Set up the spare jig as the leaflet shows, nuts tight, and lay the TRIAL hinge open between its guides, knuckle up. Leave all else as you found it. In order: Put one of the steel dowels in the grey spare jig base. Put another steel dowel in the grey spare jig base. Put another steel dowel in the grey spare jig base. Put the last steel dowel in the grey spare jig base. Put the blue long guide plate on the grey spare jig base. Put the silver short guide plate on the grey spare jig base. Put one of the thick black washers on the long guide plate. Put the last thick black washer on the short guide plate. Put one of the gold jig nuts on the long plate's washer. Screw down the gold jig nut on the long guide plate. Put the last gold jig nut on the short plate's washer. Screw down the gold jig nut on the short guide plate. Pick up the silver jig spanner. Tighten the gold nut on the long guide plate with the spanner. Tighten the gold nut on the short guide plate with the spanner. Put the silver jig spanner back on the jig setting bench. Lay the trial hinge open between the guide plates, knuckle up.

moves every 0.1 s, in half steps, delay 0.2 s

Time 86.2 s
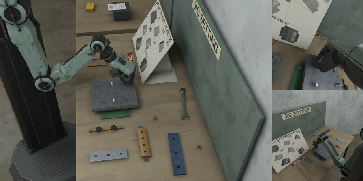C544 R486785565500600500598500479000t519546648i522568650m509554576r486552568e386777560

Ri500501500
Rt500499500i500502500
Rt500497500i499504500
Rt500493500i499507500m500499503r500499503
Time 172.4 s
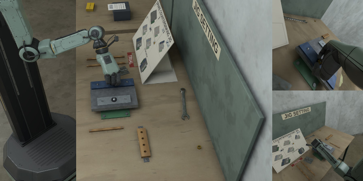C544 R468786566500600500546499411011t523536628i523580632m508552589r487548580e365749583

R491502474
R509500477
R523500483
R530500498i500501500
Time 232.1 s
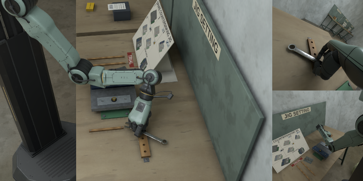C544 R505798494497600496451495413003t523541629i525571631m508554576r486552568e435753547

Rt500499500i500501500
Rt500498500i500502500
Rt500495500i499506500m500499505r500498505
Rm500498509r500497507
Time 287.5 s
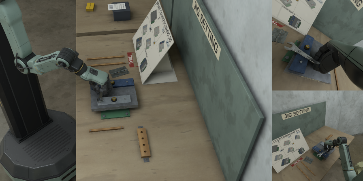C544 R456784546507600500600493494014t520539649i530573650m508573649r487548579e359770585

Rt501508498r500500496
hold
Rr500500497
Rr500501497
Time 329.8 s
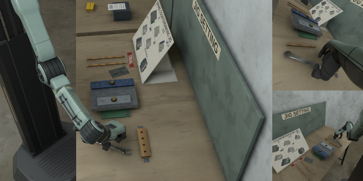C544 R473793475503600504548494587016t522532628i523581630m509553589r487548579e412723515

R497500503500496503500t500496501i500502502
Rt500498501i500501501
Rt500499501
R503510497500502500500
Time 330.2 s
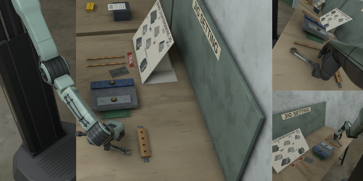C544 R472794477502600505534495594015t522532628i523580630m508552589r487548580e417720511

R506524495500506500500
R505532493500506500500
R503532495498504501500
R503526497
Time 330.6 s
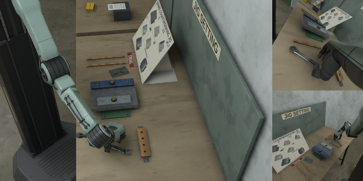C544 R473798476502600505537494593015t522533629i523580631m508552589r487548580e418718509

R502518499500502500500t500501500i500499500
R500512500
R500506500t500504499i500496499m500500499r500500499
Rt501507498i501494498m500500496r500500496
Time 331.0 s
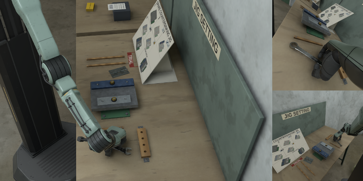C544 R473803475501600505538495592014t522533629i523580631m508552589r487548580e419716507

Rt501510497i502491496
R501504502t501506498i501494498m500500496r500500496
Rt500504499i500496499m500500496r500500497
Rt499500501i499500501r500500497
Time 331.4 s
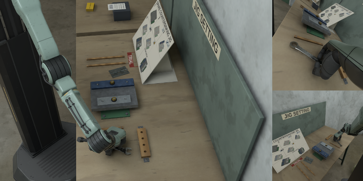C544 R473803475501600505538495592003t523540626i525573628m508552585r487548576e419716507

Rm500500496r500501497
Rt500499501m500500498
Rt500502500i500498500m501500500r500501500
Rm500500502r500500501
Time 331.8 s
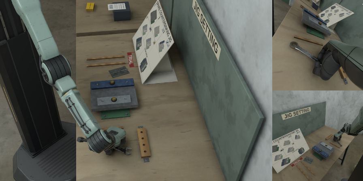C544 R473803475501600505538495592004t523540627i524573629m508553581r487549572e419716507

hold
Rr500500501
Ri500498500m500500501
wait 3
R500498500
R500486500
R500474500t500503500i501497499
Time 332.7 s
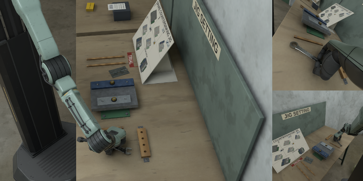C544 R473803475501600505538495592003t523541627i524573630m508552583r487550573e419716507

R500466500
R503466503
R507466505t500503499i500496499
R517472512500504500500t500504498i500496498
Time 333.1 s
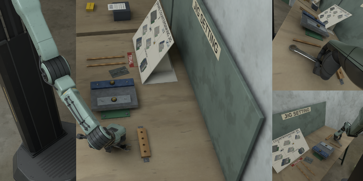C544 R474796475502600505538495592002t523541628i525572630m508552583r487550573e418718510

R539478522500516500500t500505498i500496498m500500499r500500499
R558484532500524500500t501506498i501495498m500500498
R570488540500526500500t502507497r500500498
R573490544500528500500t502508497i501494498m500501498r500501498
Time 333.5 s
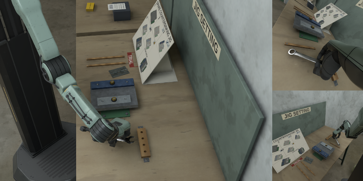C544 R482791480502600504548495588002t522541629i524572630m508552582r487550573e418721514

R576488544502530499500
R576490544500530497500t502509496i501493497m500501497r500501498
R576492544499528498500
R575492547500528497500t502510495i502492496m500500497r500501498
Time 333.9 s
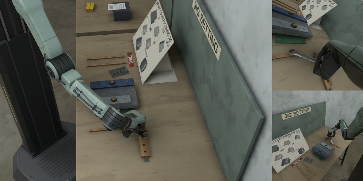C544 R498789490502600504566496575002t522541629i524571630m508553580r486551571e421723521

R574494548500530497500
R572498549499530498500
R571500550499530498500
R571500550500530497500
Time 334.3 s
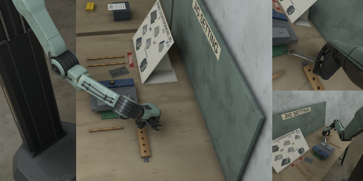C544 R515788500503600503581496559002t522541629i525571630m508553577r486552569e424725528

R570502553500530497500t502511494m500501499r500500499
R569506555499530498500
R567508556499530498500
R567508559497530497500
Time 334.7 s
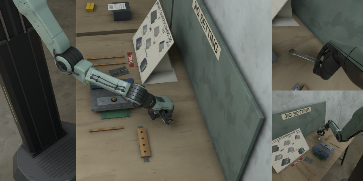C544 R529789510503600503591496541002t522541629i525571630m508554577r486552568e427725534

R566508557497530497500
R564510558499530498500
R564510558500530497500
R563512557499530498500
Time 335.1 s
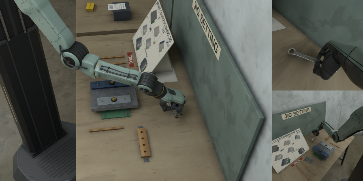C544 R544791523504600501598496519003t522541629i525571630m508554576r486552568e432724541

R555514548499526498500
R542520538497520497500
R522528520
R507528505499504498500
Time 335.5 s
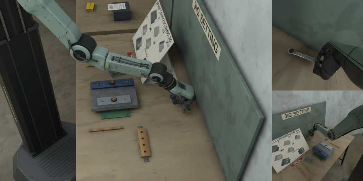C544 R557795535504600500600496497003t522541629i525571630m508554576r486552568e443718548

R499516498
R499504498
hold
hold
